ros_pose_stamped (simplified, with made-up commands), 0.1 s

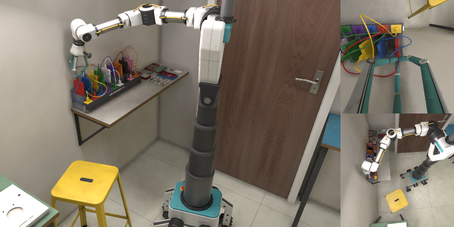R 775 -119 1032, 22 -6 -97, 73 67 12, 0, tips 0 -4 199, 7 6 199, -5 4 199. Base. Camera -104 1242 1737, 20 -83 -52, -97 -25 4
pose: {position: {x: 0.7745, y: -0.1194, z: 1.0322}, orientation: {x: 0.406, y: 0.906, z: 0.017, w: 0.115}}
gripper: {position: 0.0005}
thumb: {thumb_x: 0.0000, thumb_y: -0.0040, thumb_z: 0.1989}
index: {index_x: 0.0071, index_y: 0.0061, index_z: 0.1993}
middle: {middle_x: -0.0048, middle_y: 0.0044, middle_z: 0.1989}
base: {forward: 0.0000, left: 0.0000, turn_left: 0.000}

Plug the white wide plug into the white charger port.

pose: {position: {x: 0.7738, y: -0.1198, z: 1.0181}, orientation: {x: 0.406, y: 0.907, z: 0.014, w: 0.111}}
gripper: {position: 0.0072}
thumb: {thumb_x: 0.0000, thumb_y: 0.0086, thumb_z: 0.1943}
index: {index_x: -0.0086, index_y: -0.0053, index_z: 0.1926}
middle: {middle_x: 0.0097, middle_y: -0.0054, middle_z: 0.1923}
base: {forward: -0.0002, left: 0.0000, turn_left: 0.000}
